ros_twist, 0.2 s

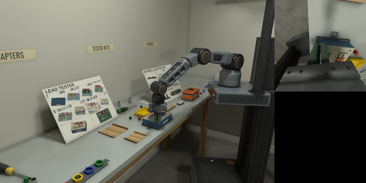R 534 386 60, 0 0 -100, 99 -17 0, 8. Base. Camera 479 1469 540, 15 -95 -28, -99 -16 -1

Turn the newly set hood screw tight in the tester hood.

twist: {linear: {x: 0.001, y: -0.001, z: -0.001}, angular: {x: 0.01, y: 0.02, z: -0.93}}
gripper: {position: 0.023}
cmd_vel: {linear: {x: 0.000, y: 0.000}, angular: {z: 0.00}}
